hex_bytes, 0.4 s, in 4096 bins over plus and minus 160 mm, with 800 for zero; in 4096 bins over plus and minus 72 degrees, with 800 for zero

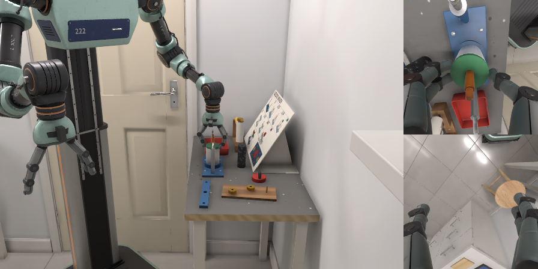R -329 379 759, 0 100 0, 71 0 70, 126, tips 0 -75 146, 12 74 147, -12 74 147. L 45 565 1441, 0 100 0, -98 0 19, 53, tips 0 35 145, 12 -35 147, -12 -34 146. Base. Camera 672, 0 34 94, 100 0 0

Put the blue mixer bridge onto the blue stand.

8008008008008008000008008008008008008008008008008008008008008008006E080086C8008007A08018007A1801800800800
